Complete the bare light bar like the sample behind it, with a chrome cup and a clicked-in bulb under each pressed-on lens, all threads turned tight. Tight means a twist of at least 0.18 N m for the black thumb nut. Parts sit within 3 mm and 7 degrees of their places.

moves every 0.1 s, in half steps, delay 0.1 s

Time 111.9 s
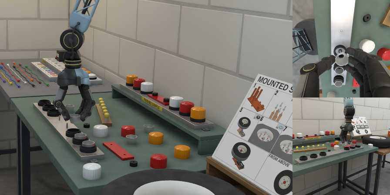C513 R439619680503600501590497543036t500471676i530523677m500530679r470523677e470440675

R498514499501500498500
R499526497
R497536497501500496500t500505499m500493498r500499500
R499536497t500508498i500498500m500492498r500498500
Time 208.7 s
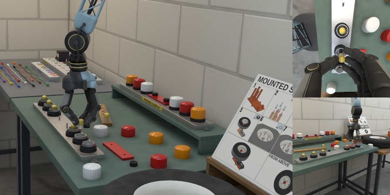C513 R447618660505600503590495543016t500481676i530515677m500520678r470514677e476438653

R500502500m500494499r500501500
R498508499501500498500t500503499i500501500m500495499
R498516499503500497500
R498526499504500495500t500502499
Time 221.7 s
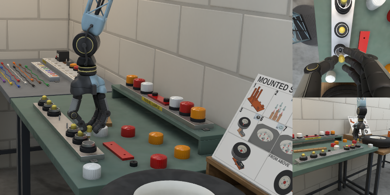C513 R457617641505600502590495544015t500481675i530514677m500519679r470514677e478435635

Ri500499500r500499500
hold
hold
R498508499503500497500
R498516499t500504499
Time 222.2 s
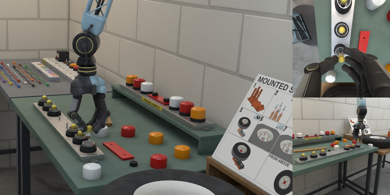C513 R457617641505600502590495544015t500481675i530513677m500519679r470513677e478435635

R496528499506500495500i500501500r500501500
R496536501506500495500t500503499m500494498
R496534501503500497500
R497528501t500503499
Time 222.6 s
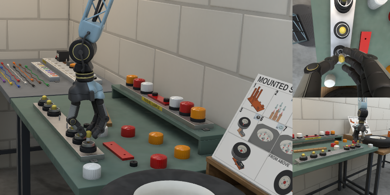C513 R457623641508600505590491544016t500480676i530513677m500519679r470514677e480442629

R499518502m500493498
R500512500t500504499
hold
Ri500499500r500499500
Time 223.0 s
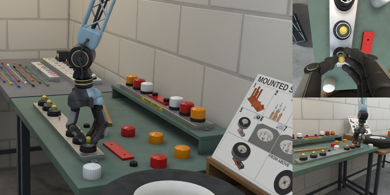C513 R456627641508600506589490544015t500481675i530514677m500519679r470514677e480447629

Rt500504499
hold
Rt500503499
R500498500i500501500r500501500
R500492500t500502500m500494498
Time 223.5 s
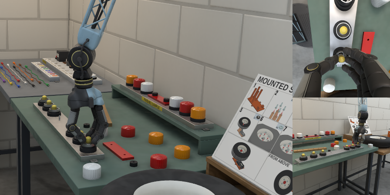C513 R456627641508600506590490544015t500481675i530513677m500519679r470513677e480447629

R500490500t500501500
R501492498t500502500
R500498500502500501500t500503499
R500502500
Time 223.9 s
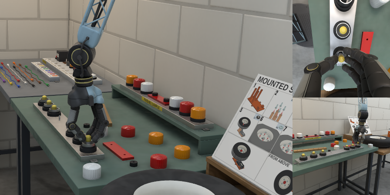C513 R457626641508599506589490544016t500480676i530514677m500519679r470514677e480445629

R500506500
R500508500
R500508500
R500506500
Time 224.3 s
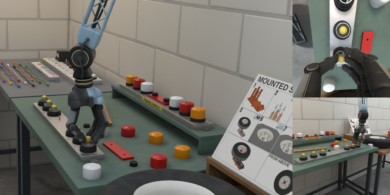C513 R457627641508599506590490543016t500480676i530514677m500519679r470514677e480447628

hold
Rt500504499m500494498
hold
hold
R500496500
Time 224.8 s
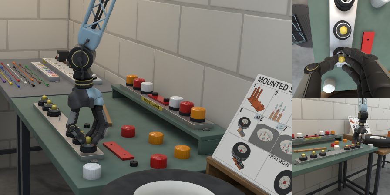C513 R456627641508600506590490543016t500480676i530514677m500519679r470514677e480447628

R500492500
R502492501497500501500
R502492501497500503500
R501496503
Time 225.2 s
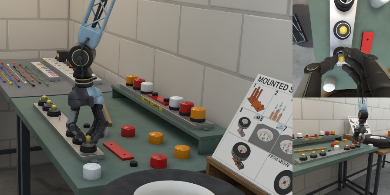C513 R457626641507600506590491543016t500480676i530514677m500519679r470514677e480446629

R500502500499500502500t500503499m500495498
R501506498
R500508500
R497508501m500494498e502508494
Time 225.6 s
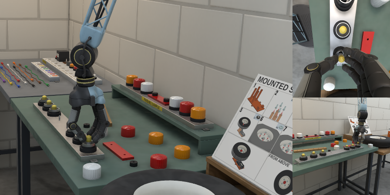C513 R457626641506600505590493544016t500480676i530514677m500519679r470514677e480445630

R497506501e501508496
R500504500e501506498
hold
Rt500504499
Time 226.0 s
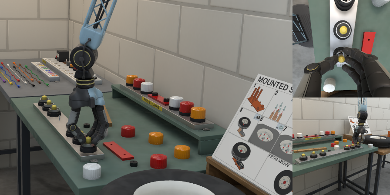C513 R457627641506600505590493543016t500480676i530514677m500519678r470514677e480447630

Rm500493498
hold
Rm500494498
R500500500
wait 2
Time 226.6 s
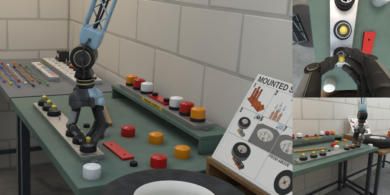C513 R457627641506600505590493543016t500480676i530514677m500519678r470514677e480446630

hold
R502502501500502500500t500503499
Rt500501499m500498499
R502502501500502500500t500499500m500501500
R500502500500504500500i500501500r500501500
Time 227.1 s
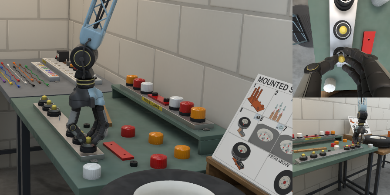C513 R457627641506600505590493543016t500480676i530514677m500519678r470514677e480446630

Rt500499500i500502500m500501500r500502500
Rt500499500m500502500
R502498501500502500500t500497500i500503500m500503500r500503500
R502494501t500494500i500507500m500507500r500507500
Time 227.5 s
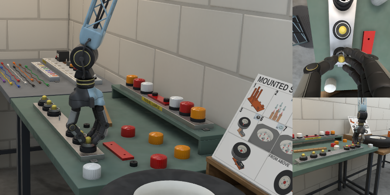C513 R457627641506600505591493541018t500479676i530515677m500520678r470516677e480447629

R500490500499500502500t500494500i500507501r500507501
R500486500497498503500t500496500i500506501m500502500r500506501
R502484501496498505500t500499500
R501484503496496507500
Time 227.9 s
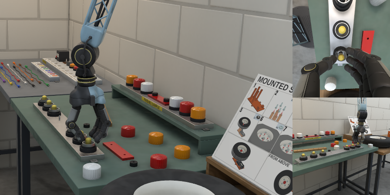C513 R457625641504600504591494541029t500474676i530522678m500526678r470522678e480444631

R502486501496496505500i500501500m500499500
R502492501497498503500r500501500
R500496500i500501500
hold
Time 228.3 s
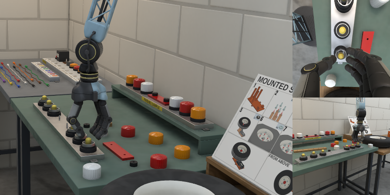C513 R457623641501600501590499543028t500473676i530523678m500524678r470523678e479440636

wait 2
Rt500503500i500497500m500496500r500497500
R500500500500502500500t500505500i500495500m500495500r500495500
R500500500500504500500m500495500
Rt500505500i500495500m500495500r500495500
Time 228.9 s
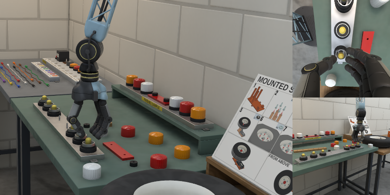C513 R457623641501600501591499542021t500476676i530521678m500521678r470521678e479440637

R500500500500502500500t500505500i500495500m500495500r500495500
Rt500505500i500495500m500495500r500495500
R499504502500498500500t500505500i500495500m500495500r500495500
R499508502500496500500t500505500i500495500m500495500r500495500
